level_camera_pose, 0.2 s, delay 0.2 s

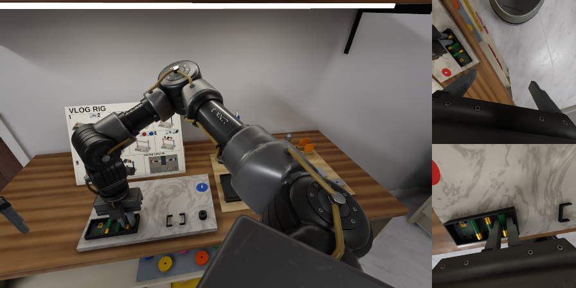R -266 532 349, -1 100 0, 99 1 16, 13. L -405 346 164, 0 100 0, -52 0 -86, 110. Base. Head -59 35. Camera 572, 0 57 82, 100 0 0
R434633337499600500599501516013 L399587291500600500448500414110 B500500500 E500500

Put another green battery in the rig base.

R434636337499600500599501516000
